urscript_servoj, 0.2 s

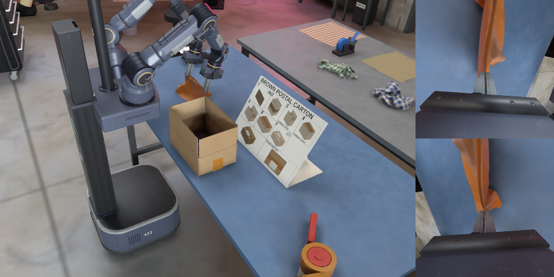R joints -7 59 7 88 -25 61 -60, 441 -89 84, -33 -1 -94, 94 4 -33, 2. L joints -26 60 -25 91 7 56 -81, 434 106 83, -33 -1 -94, -94 -3 33, 3. Torso joints 590. Base. Camera -367 -1591 1083, 38 69 -61, 88 -47 1
servoj([-0.1181, 1.0249, 0.1259, 1.5304, -0.4320, 1.0573, -1.0419]) # right
rq_move(249) # right
servoj([-0.4524, 1.0391, -0.4300, 1.5823, 0.1255, 0.9705, -1.4190]) # left
rq_move(249) # left
set_torso([0.590])
set_base([0.000, 0.000, 0.0000])

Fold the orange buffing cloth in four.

servoj([-0.0990, 1.0951, 0.1319, 1.4216, -0.4150, 1.1320, -1.0828]) # right
rq_move(247) # right
servoj([-0.4091, 1.1002, -0.4165, 1.4824, 0.1281, 1.0412, -1.4294]) # left
rq_move(246) # left
set_base([0.000, 0.000, -0.0001])
